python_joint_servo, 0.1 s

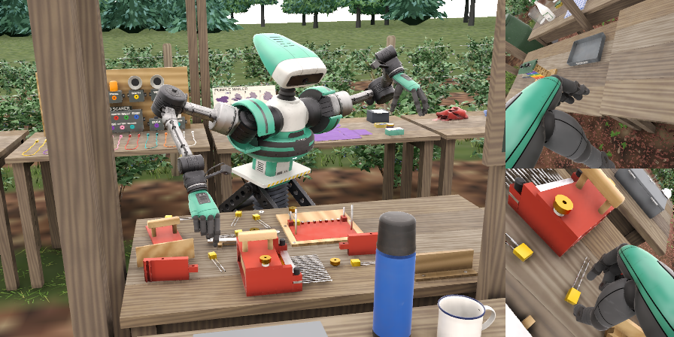R joints 55 126 -73 106 109 -27 1, 333 -627 899, 0 1 -100, 93 -36 0, 25, tips 15 19 124, 15 75 125, 6 44 74, -10 40 66, -21 39 59. L joints 121 68 -70 121 88 -98 51, 441 232 1153, 0 0 -100, -100 0 0, 96, tips 15 12 123, 21 -106 124, 4 -106 125, -13 -107 122, -28 -104 102. Torso joints 206. Base. Camera 1408 -1511 1505, -69 67 -28, 71 71 -3
right.servo_j([0.964, 2.197, -1.281, 1.854, 1.909, -0.465, 0.021])
right.gripper.move(0.025)
right.move_thumb(0.015, 0.019, 0.124)
right.move_index(0.015, 0.075, 0.125)
right.move_middle(0.006, 0.044, 0.074)
right.move_ring(-0.010, 0.040, 0.066)
right.move_little(-0.021, 0.039, 0.059)
left.servo_j([2.110, 1.191, -1.219, 2.107, 1.530, -1.702, 0.896])
left.gripper.move(0.096)
left.move_thumb(0.015, 0.012, 0.123)
left.move_index(0.021, -0.106, 0.124)
left.move_middle(0.004, -0.106, 0.125)
left.move_ring(-0.013, -0.107, 0.122)
left.move_little(-0.028, -0.104, 0.102)
torso.move(0.206)
base.move(0.000, 0.000, 0.000)

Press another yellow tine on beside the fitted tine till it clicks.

right.servo_j([0.908, 2.155, -1.318, 1.845, 1.842, -0.378, 0.092])
right.move_index(0.015, 0.074, 0.125)
left.servo_j([2.110, 1.192, -1.219, 2.108, 1.531, -1.702, 0.895])
